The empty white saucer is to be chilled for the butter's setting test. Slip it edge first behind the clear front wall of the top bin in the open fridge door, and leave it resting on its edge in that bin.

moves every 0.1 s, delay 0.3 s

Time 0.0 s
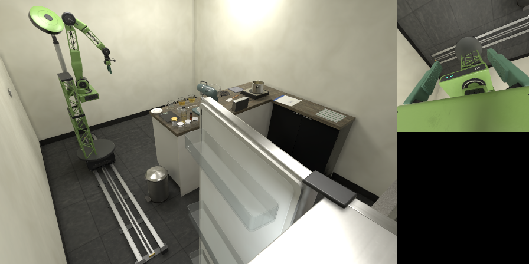C533 R224715929500600500549500413104e160562894

hold
B500497500
B500488500
B500475500
B500463500
B500453500
B500447500
B500443500
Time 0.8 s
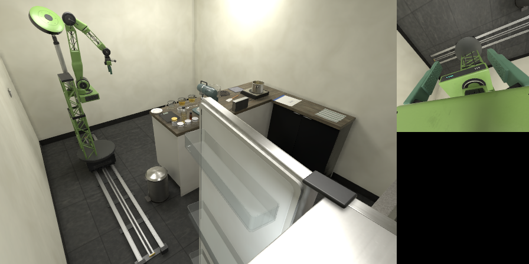C533 R228715924500600499549500413104e163562890

B500441500
B500442500
B500447500
B500454500
B500463500
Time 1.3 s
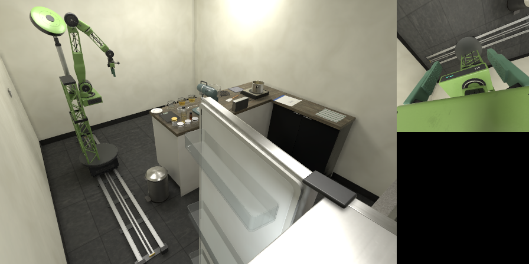C533 R247715899500600500549500413104e181562866

B500473500
B500485500
hold
hold
hold
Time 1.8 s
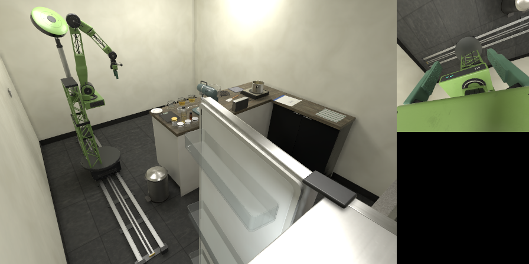C533 R259715882499600500549500413104e195562847

hold
hold
hold
R508505499498500499497
R517511499496500497490
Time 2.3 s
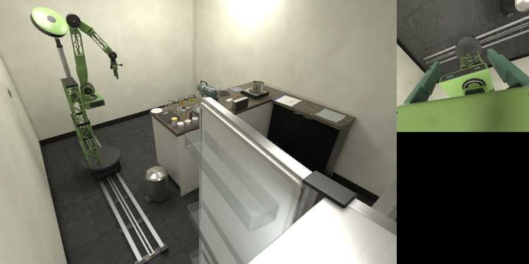C533 R259715882500600500549500413104e195562847

R529520499493499496500
R536525497491499494490
R542528497490499493500
R543528497489499493492
R544529497489498493500
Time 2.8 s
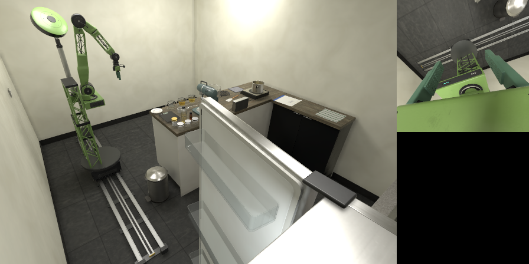C533 R268721881504600492550491414092e205563852

R545529497489498492492
R544529495488499492500
R544530495488499492492
R545531495488499492500
R544531494488498491491
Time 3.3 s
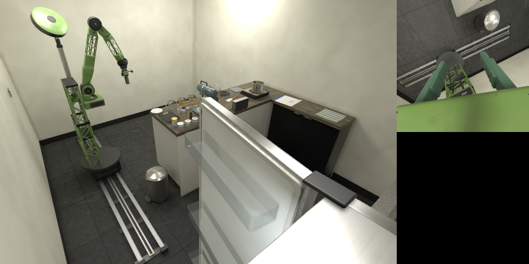C533 R292737880517595473549467419072e235572870

R543532493488498491500
R542534493487499491491
R541534491487499491500
R539533491488498492491
R536534489488498492500
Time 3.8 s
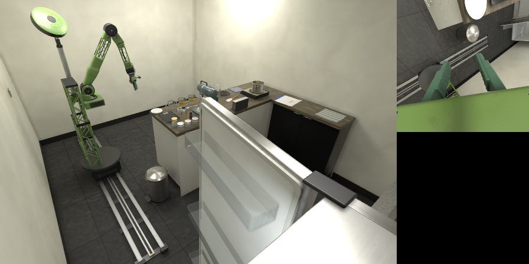C533 R316754877531583453544444430054e266589888

R535535488488498491491
R534535488488498491500
R533534487487499492500
R533536487487499492492
R534537488487498492500
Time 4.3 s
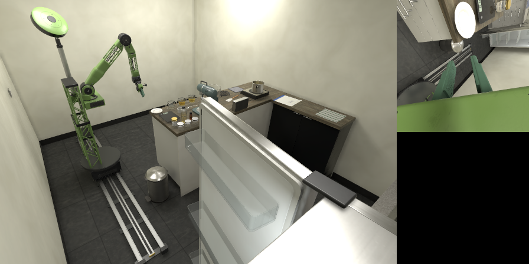C533 R336773872544565438536424446032e294615903

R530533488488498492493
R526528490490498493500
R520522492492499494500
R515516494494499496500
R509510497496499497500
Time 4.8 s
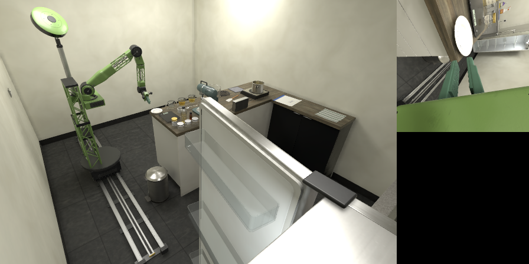C533 R355794865554541426524409467018e321652911

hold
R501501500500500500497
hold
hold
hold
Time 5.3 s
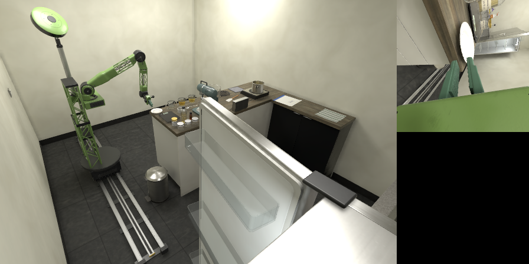C533 R359798863556534424520406473018e326661912

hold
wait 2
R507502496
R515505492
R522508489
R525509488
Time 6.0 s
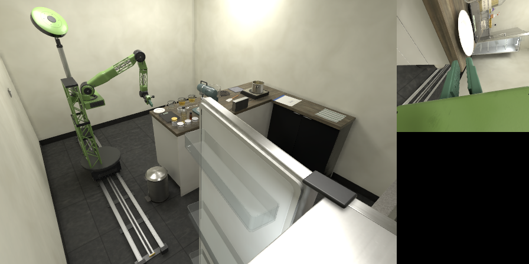C533 R359798863556534424520406472015e326661912

R524508486
R519505486
R513502488
R509501489
R507501490
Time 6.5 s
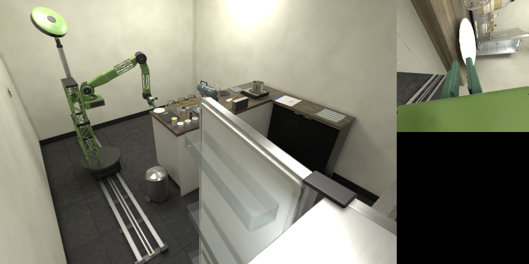C533 R371802858555534424520406472015e332665904

R506501491
R504500494
hold
hold
R500500501500500500485
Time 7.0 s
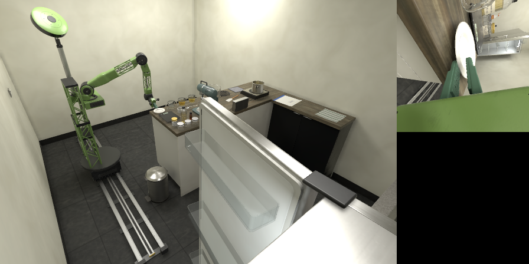C533 R376803852556534424520406472015e335666897

hold
hold
hold
hold
hold
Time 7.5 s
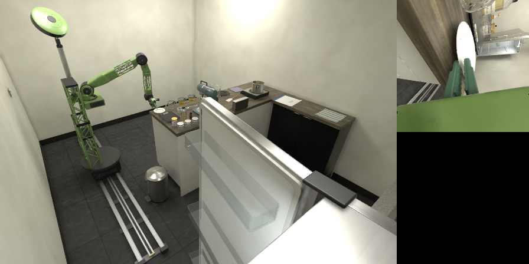C533 R376803851556534424520406472005e335666897

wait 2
R500490499
R501480497
R503466496
R504456495
R503449496500500500500
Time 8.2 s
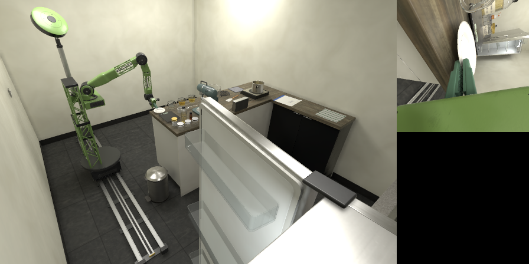C533 R376802851556535424521406472004e334664896

R504447498502499500500
R504447505505499500500
R502447510507499501500
R501450518510499501500
R501453523512498502500
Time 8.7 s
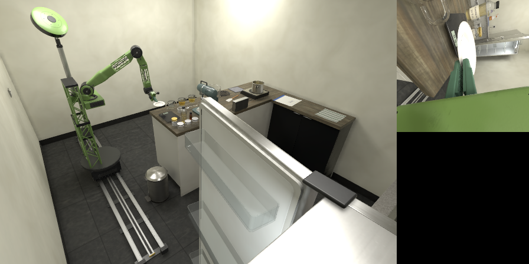C533 R378778849556536425521407471004e323641890

R501453527514497502500
R500454528515497502500
R500454529515498502500
R500454529515498503500
R500454529515497503500
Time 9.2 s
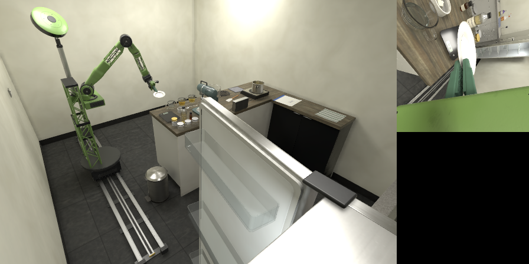C533 R379751860557552436526415453004e300612884

R499454529515497502500
R500454530515498502500
R500453530515498502500
R500453529515497502500
R500454528515497502500
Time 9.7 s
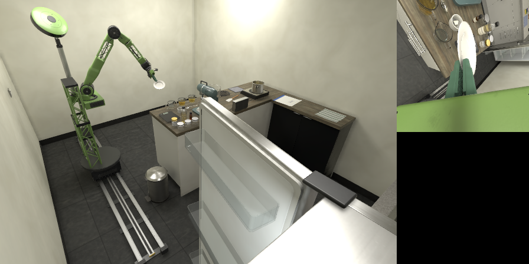C533 R378726876556571457532433433004e276591876

R500455528514498503500
R500456528514498503500
R499456529514497502500
R499455528515497502500
R499454529515498503500
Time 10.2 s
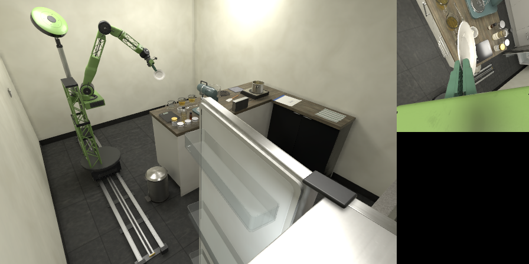C533 R378700892553583480538456419004e257580870

R500452530515498503500
R500452531515497503500
R499452530515497502500
R499452530516498502500
R499451530516498503500
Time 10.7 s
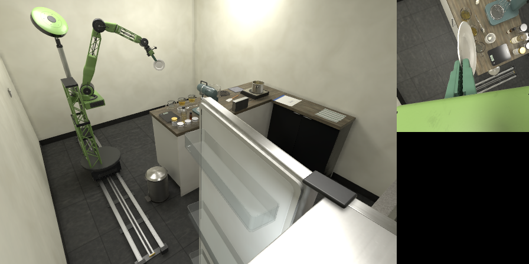C533 R377675908549587506544482412004e247575865

R500451530516497503500
R500451530516497503500
R499450530515497503500
R499450530515497503500
R499451531516497503500
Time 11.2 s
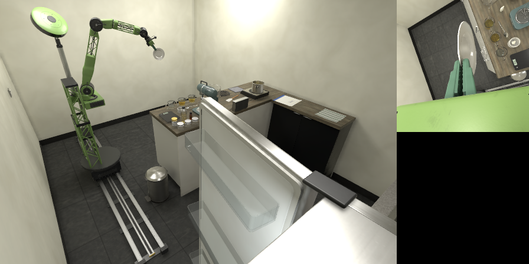C533 R376648924543584533548509413004e242573863

R499450530516498503500
R499451529515498502500
R499455527515498502500
R500464522512498502500
R501475515509498502500
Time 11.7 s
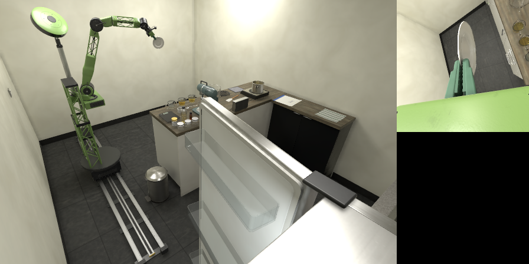C533 R374620941537573557551536422004e243573863

R501486509
hold
R500499500501500500500
hold
R501500500501500500500
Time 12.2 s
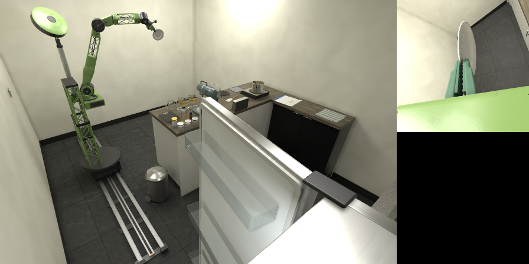C533 R374602951532563571552551431004e246574865

B500500499
B500497496
B500493493
B500490490
R500500499 B500487486
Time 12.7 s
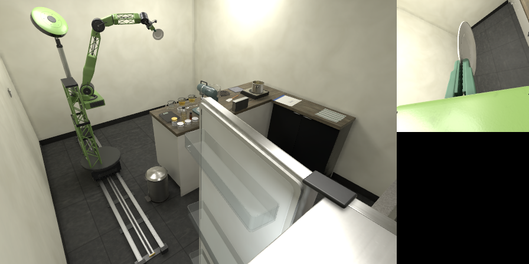C533 R374602951532562571552552432004e246574864

B500483482
B500479479
B501476476
B502473474
B503470471
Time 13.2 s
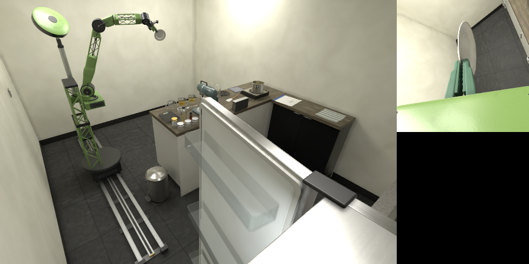C533 R382602937536562570549552429004e251574856

B504466467
B504463464
B506459462
B508456460
B510452457
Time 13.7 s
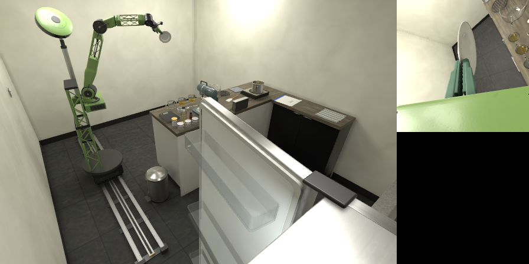C533 R402602902543562566541552425004e263574836

B513450454
B515447453
B517444451
B521442449
B524441447
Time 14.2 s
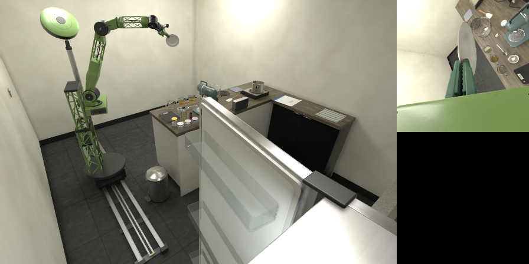C533 R428602846553562558528552419004e280574803

B527440446
B531439445
B535438444
B538438444
B541439443
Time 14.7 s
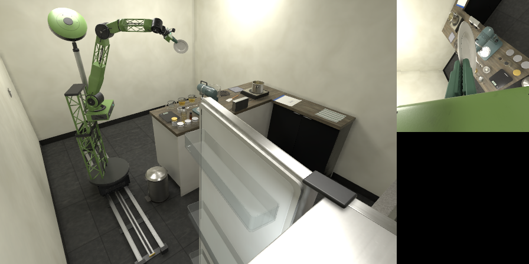C533 R454602773563562547512552415004e301574760

B544440442
B547442442
B550444442
B552447442
B553450442
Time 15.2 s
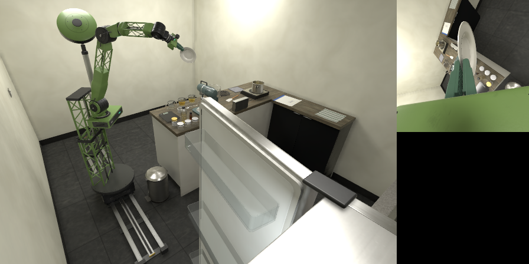C533 R474602691572562532493552415004e321574711

B554453443
B556456444
B556460445
B556464446
B555467448
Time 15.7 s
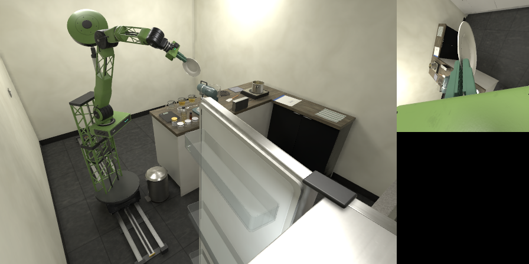C533 R482602609577562516475552418004e338574662

B554471450
B552475451
B550477452
B548480455
B545484457
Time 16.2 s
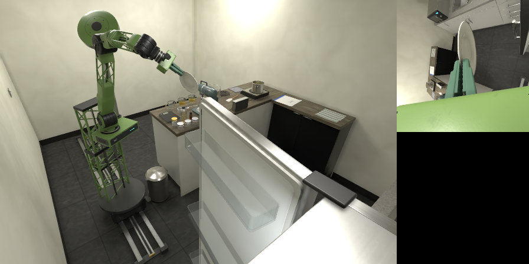C533 R480602532578562498457552426004e352574613

B542487459
B539489462
B537491465
B534492468
B530494470
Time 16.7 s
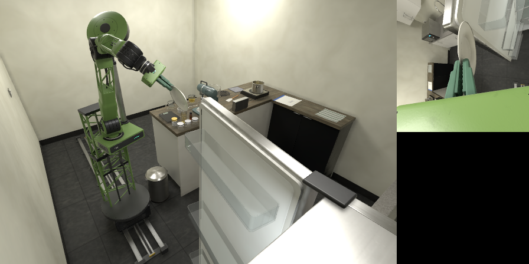C533 R472602486577562486446552433004e356574589

B526496473
B523496476
B520497480
B516499483
B513499486
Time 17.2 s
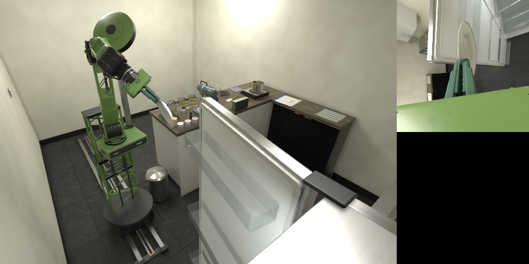C533 R461602453575562477439552440004e359574569

B510499489
B507500493
B504500496
hold
hold
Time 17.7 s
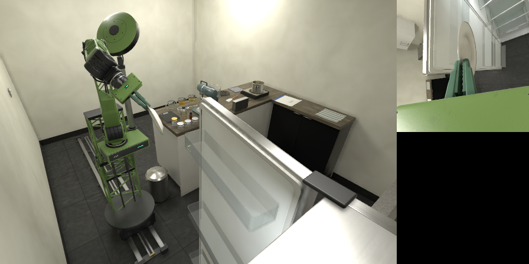C533 R454602437573562472435552444004e360574560

hold
hold
hold
R509500499
R520501497
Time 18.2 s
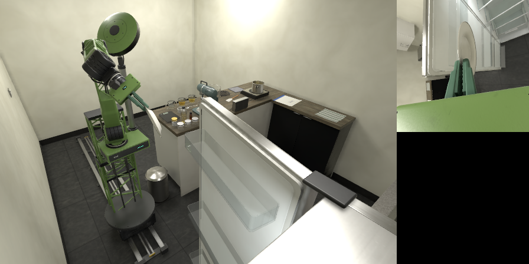C533 R454602436573562472435552445004e360574559

R534503494
R543503492
R550503491
R553503491
R554503491
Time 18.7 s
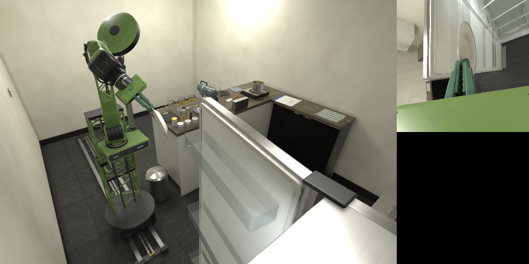C533 R462603435573562472435552445004e365576555

R552506491
R544516492
R534527493
R517536496
R504541498
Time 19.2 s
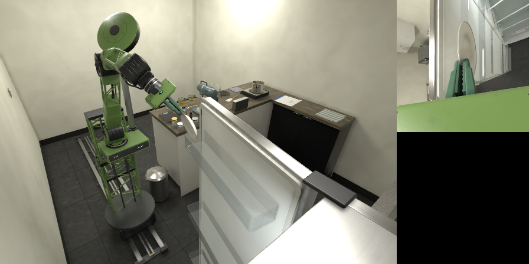C533 R490605430573563472434551445004e382586543

R497536499
R496529499
R498522499
R498514500
hold
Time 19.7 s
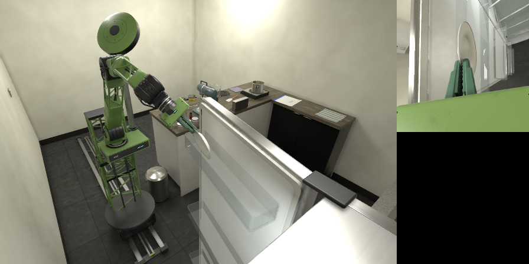C533 R499624428573562472435552445004e387589541

R499502500
hold
hold
R500500500500500500500
hold
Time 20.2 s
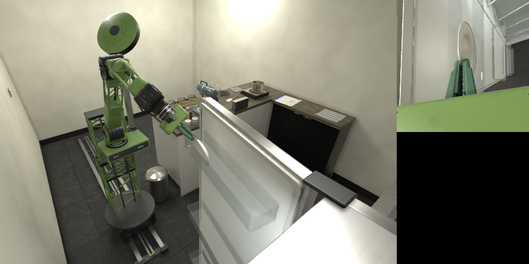C533 R498630428574561471435552444004e386589541

hold
hold
R500500500500500500518
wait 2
R501500500
R500500500
R496498502500500501500
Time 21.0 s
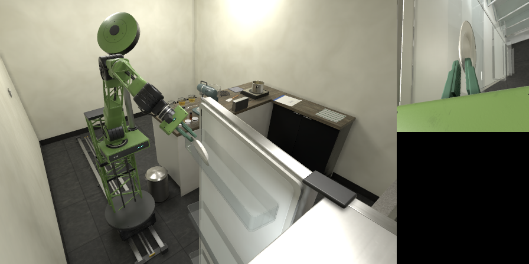C533 R498630427574561472435552444018e386589541

R491493504
R484486507
R477482510500500500511
R469479512
R464478512500500500521
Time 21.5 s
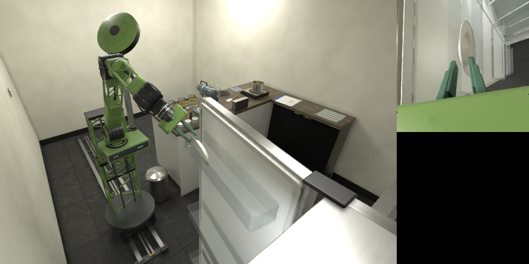C533 R496628429573562471435552444024e384587543

R461480512
R461482512501500501513
R463483512
R467485510500500500506
R474489507
